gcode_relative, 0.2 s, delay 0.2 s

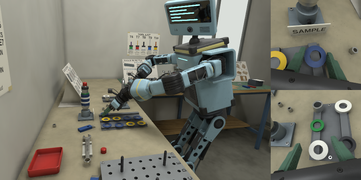R 515 -175 63, 66 26 -70, 36 -93 0, 69. L 667 143 25, 69 -16 -71, -23 -97 0, 48. Base. Camera 619 1209 463, -13 -96 -26, -99 12 4

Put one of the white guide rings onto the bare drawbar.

T2 G91 G1 X-5.6 Y-8.5 Z44.7 A0.0 B0.0 C0.0 S35.4
